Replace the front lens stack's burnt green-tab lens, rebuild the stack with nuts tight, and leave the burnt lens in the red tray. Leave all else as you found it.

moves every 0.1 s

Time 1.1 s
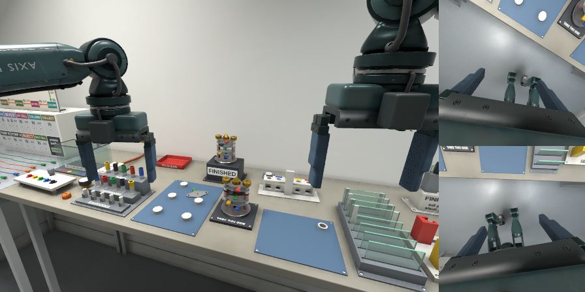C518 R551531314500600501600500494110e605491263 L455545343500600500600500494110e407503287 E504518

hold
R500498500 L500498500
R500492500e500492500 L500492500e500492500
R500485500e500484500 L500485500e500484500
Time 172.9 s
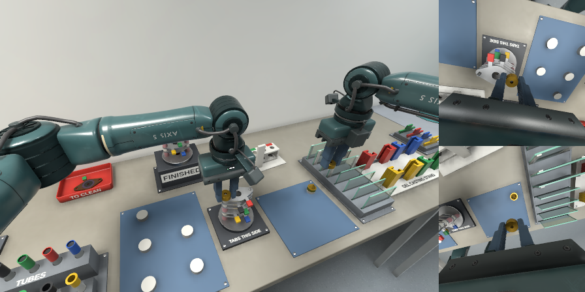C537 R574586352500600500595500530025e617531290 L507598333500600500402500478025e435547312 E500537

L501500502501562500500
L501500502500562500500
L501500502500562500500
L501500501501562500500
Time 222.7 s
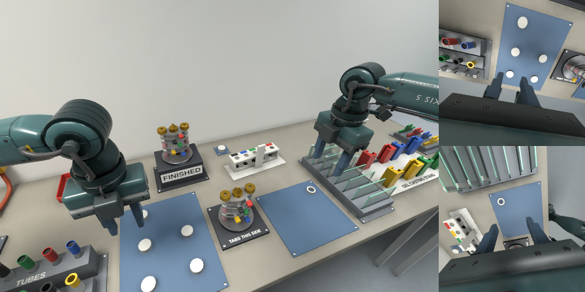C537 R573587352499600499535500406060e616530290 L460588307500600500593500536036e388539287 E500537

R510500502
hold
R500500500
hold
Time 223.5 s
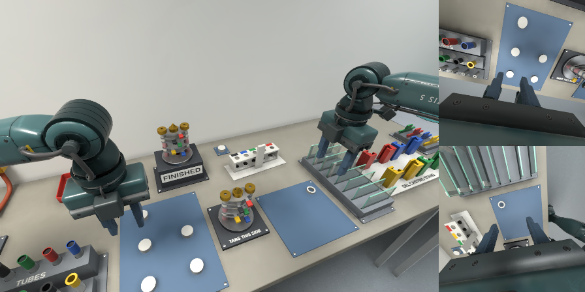C537 R574586352500600499535500406060e617530290 L460588307500600500593500536036e388539287 E500537

hold
hold
hold
hold
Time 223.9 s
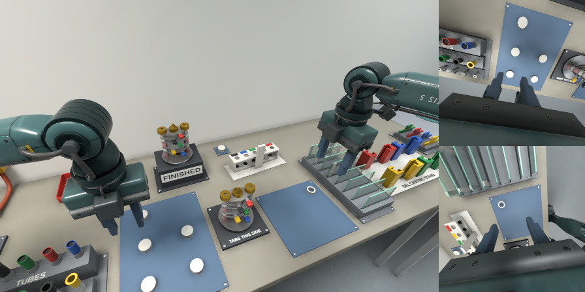C537 R574586352500600499535500406060e617530290 L460588307500600500593500536036e388539287 E500537

done
